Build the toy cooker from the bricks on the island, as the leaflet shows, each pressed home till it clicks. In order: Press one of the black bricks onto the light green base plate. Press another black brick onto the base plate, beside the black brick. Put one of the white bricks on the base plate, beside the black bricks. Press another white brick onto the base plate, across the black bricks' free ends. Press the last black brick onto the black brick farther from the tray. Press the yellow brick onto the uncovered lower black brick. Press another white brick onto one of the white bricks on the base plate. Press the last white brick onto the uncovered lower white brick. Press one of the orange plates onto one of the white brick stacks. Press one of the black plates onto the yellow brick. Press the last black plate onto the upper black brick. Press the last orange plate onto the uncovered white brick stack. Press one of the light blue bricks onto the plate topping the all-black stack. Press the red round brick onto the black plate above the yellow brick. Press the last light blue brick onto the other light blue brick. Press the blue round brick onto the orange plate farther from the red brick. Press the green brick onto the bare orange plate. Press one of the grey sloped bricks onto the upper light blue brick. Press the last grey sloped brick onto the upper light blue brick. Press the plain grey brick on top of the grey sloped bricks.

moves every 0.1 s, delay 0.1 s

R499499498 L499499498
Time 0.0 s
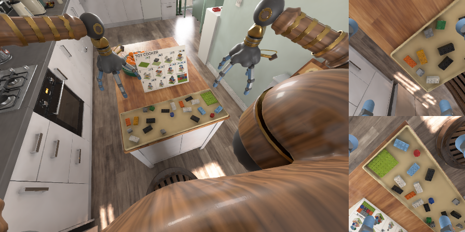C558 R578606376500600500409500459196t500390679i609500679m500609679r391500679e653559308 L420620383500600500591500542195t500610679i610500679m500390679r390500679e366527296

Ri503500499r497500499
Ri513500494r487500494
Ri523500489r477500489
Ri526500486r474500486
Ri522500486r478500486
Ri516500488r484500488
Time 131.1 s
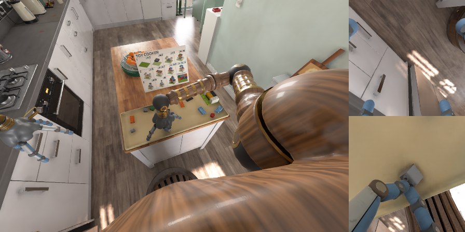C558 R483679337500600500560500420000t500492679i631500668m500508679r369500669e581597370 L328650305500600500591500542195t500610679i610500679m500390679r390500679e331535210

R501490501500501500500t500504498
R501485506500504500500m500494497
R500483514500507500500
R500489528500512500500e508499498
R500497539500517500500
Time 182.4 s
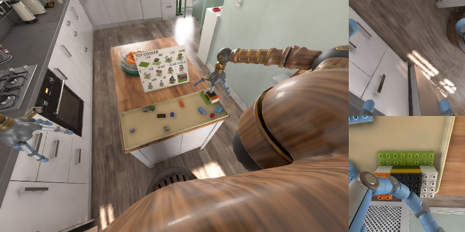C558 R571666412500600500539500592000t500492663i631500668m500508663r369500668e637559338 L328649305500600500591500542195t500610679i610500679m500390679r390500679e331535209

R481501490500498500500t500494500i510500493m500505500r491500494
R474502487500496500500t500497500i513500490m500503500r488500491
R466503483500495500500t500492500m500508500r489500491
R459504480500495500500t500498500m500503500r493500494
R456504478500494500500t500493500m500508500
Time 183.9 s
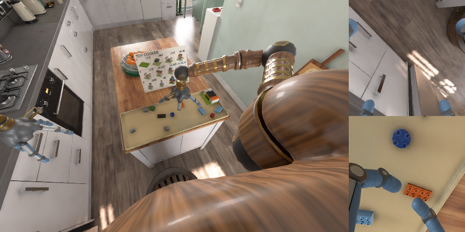C558 R507673382500600500510500600032t500475663i646500658m500526662r354500657e607568364 L328650305500600500591500542195t500610679i610500679m500390679r390500679e331535210

R455504478500494501500
R456504479500494501500
R459504480500494501500
R465504482500495501500
R472503485500496501500
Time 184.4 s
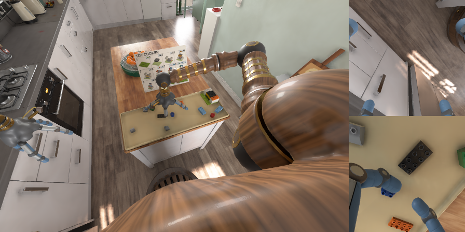C558 R483676371500600500499500600032t500475663i646500658m500526662r354500657e585573374 L328650305500600500591500542195t500610679i610500679m500390679r390500679e331535209

R481501490500497500500
R489500494
R495500496500499501500
hold
hold
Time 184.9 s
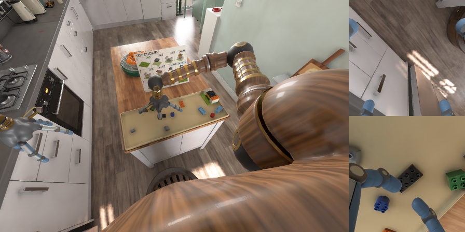C558 R475676367500600500495500600032t500475663i646500658m500526662r354500657e574575377 L328650305500600500591500542195t500610679i610500679m500390679r390500679e331535209

hold
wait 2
R502500500
R503500500
hold
hold
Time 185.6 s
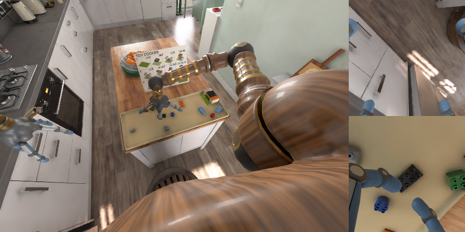C558 R476677367500600500495500600032t500475663i646500658m500526662r354500657e575575377 L328650305500600500591500542195t500610679i610500679m500390679r390500679e331535209

hold
R501507500e498510499
R501514499
R501518499
R501517500500501500500
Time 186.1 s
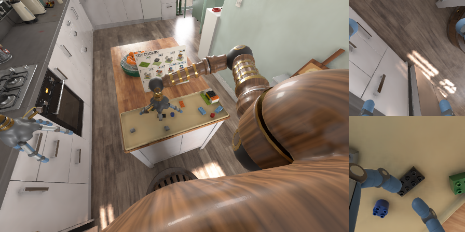C558 R476681367500600500495500600032t500475663i646500657m500526662r354500657e575578376 L328650305500600500591500542195t500610679i610500679m500390679r390500679e331535209

R502514499
R501511499
R501507499
R501504499
hold
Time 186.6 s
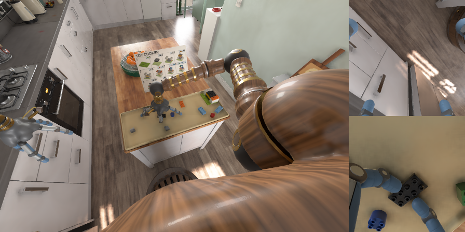C558 R476687367500600500495500600032t500475663i646500657m500526662r354500657e574582376 L328650305500600500591500542195t500610679i610500679m500390679r390500679e331535209

hold
Rt500502500m500498500
Rt500505500m500496500
hold
Rt500505500m500495500
Rt500499500m500499500
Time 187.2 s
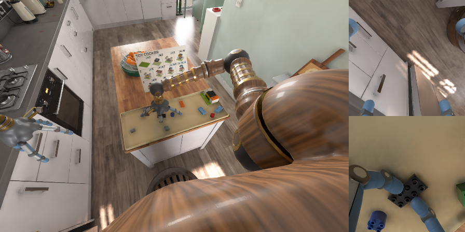C558 R475687367500600500495500600025t500479663i646500657m500523663r354500657e574582376 L328650305500600500591500542195t500610679i610500679m500390679r390500679e331535209

Rt500502498i497500502m500496497r502500502
Rt500503497i493500506m500495496r508500506
Ri492500506
Rt500504498i492500506m500495497r508500506
Ri492500506r508500506
Ri492500505r508500505
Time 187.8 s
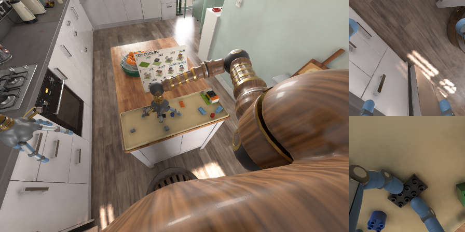C558 R475688367500600500495500600025t500478663i638500664m500523663r362500663e574582376 L328650305500600500591500542195t500610679i610500679m500390679r390500679e331535209

Ri492500505r508500505
R501494500i492500505r508500505
R502488500
R505480501500501500500i494500504r505500503
R510475504500503500500i494500504r506500503
